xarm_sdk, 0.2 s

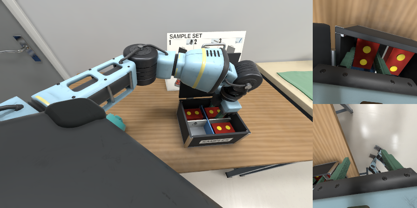R 418 -301 178, 1 0 -100, -76 -65 -1, 85. L 566 6 58, 6 5 -100, -75 -65 -8, 50. Base. Head 36 50. Camera 176 45 467, 52 38 -77, 59 -81 0
right.set_servo_cartesian([418.0, -300.5, 178.2, -179.7, -0.1, -49.4])
right.set_gripper_position(660)
left.set_servo_cartesian([566.2, 6.5, 58.0, -175.4, -0.1, -49.1])
left.set_gripper_position(384)
base.move(0.0, 0.0, 0.0)
head.move(36.0, 50.0)

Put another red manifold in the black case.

right.set_servo_cartesian([418.0, -300.5, 177.8, -179.7, -0.1, -49.4])
left.set_gripper_position(503)
head.move(35.8, 50.0)
